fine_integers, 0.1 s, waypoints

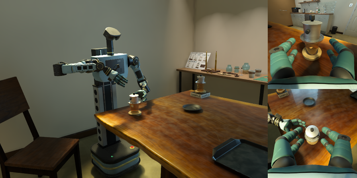R 427 -126 258, 49 62 -62, 79 -61 1, 49, tips 19 -33 131, 19 33 131, -19 33 131, -19 -32 131. L 423 -4 105, 52 -85 -10, -85 -52 0, 88, tips 18 52 131, 19 -52 131, -19 -53 131, -19 52 131. Base. Camera 1710 -1025 609, -77 59 -25, 62 79 -5
42673,-12580,25811,-22657,-11148,-11096,4901,1869,-3270,13118,1857,3251,13081,-1857,3268,13085,-1857,-3249,13092,42309,-363,10493,16932,-9501,15301,8771,1811,5207,13132,1857,-5184,13112,-1857,-5251,13116,-1857,5190,13140,0,0,0

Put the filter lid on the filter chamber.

41804,-13638,27229,-22634,-11189,-11027,4854,1869,-3288,13121,1857,3288,13084,-1857,3305,13088,-1857,-3284,13095,42381,-314,10472,16881,-9553,15289,8817,1816,5228,13129,1857,-5223,13106,-1857,-5246,13113,-1857,5183,13120,-65,22,0
